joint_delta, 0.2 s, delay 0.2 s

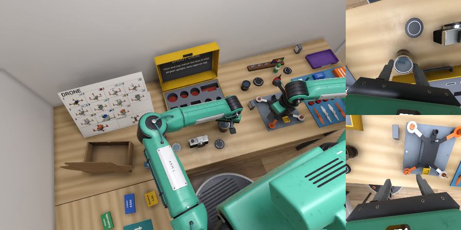R joints 108 83 -121 143 -99 81 -121, 339 -344 151, 0 0 -100, 0 -100 0, 67. L joints 90 -2 -109 96 -93 71 62, 440 -135 76, 0 -1 -100, 60 80 0, 52. Torso joints 654. Base. Camera 189 226 1097, 39 -14 -91, -49 -87 -8

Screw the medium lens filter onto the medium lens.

R501500501499501501499500 L504496490495509491001490 B500500500
